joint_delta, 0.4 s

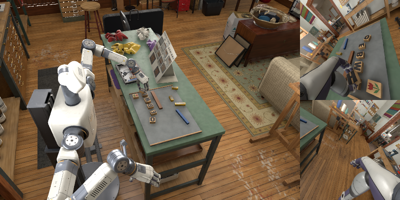R joints 85 95 -54 129 -92 83 -144, 402 -381 270, 0 0 -100, 100 0 0, 96, tips 15 -12 123, 21 106 124, 4 106 125, -13 107 122, -28 104 102. L joints 27 102 -46 109 -54 36 134, 438 438 86, 5 -5 -100, -79 61 -7, 37, tips 15 -20 124, 24 -72 126, 6 -72 125, -10 -42 56, -22 -42 51. Torso joints 661. Base. Camera 363 -861 1249, 7 71 -70, 100 -7 3

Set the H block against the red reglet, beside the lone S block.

R500499501499500502500500 L579620308469637370481485t502483496i499509498m500508498r500500500l500500500 B500500500
